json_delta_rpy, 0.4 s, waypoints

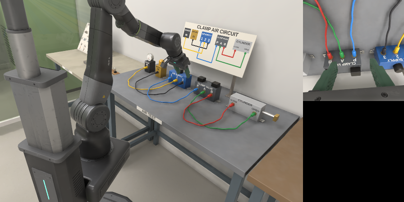R 540 -266 177, 48 -25 -84, 46 89 0, 60. Base. Camera -554 -466 603, 83 28 -48, 34 -94 4

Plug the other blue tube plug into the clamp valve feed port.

{"arm": {"position": {"x": -23.8, "y": 12.6, "z": 22.0}, "rotation": {"roll": 0.1, "pitch": 0.1, "yaw": 0.0}}, "base": {"forward": 0.1, "left": 0.0, "turn_left": 0.0}}
